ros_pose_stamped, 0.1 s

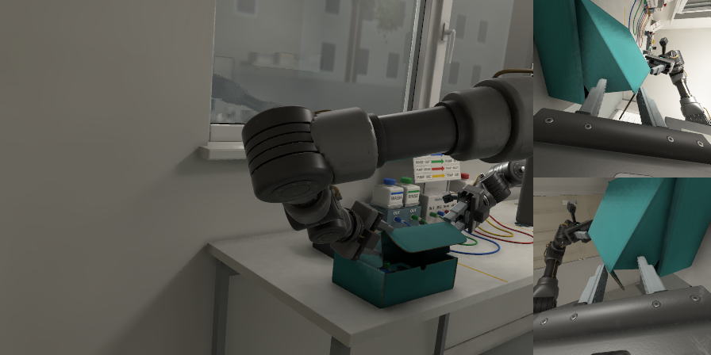R 392 -62 948, -5 92 -39, 18 -38 -91, 48. L 400 178 948, 11 -93 -35, -21 -36 91, 48. Base. Camera -233 972 1248, 79 -59 -18, -59 -80 7
right_pose: {position: {x: 0.3917, y: -0.0623, z: 0.9485}, orientation: {x: -0.829, y: -0.088, z: -0.029, w: 0.551}}
right_gripper: {position: 0.0481}
left_pose: {position: {x: 0.4002, y: 0.1784, z: 0.9478}, orientation: {x: 0.818, y: -0.058, z: 0.105, w: 0.562}}
left_gripper: {position: 0.0483}
base: {forward: 0.0000, left: 0.0000, turn_left: 0.000}

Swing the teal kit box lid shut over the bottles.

right_pose: {position: {x: 0.4098, y: -0.0683, z: 0.9750}, orientation: {x: -0.824, y: -0.027, z: 0.060, w: 0.563}}
right_gripper: {position: 0.0571}
left_pose: {position: {x: 0.4178, y: 0.1832, z: 0.9739}, orientation: {x: 0.826, y: 0.004, z: 0.014, w: 0.564}}
left_gripper: {position: 0.0573}
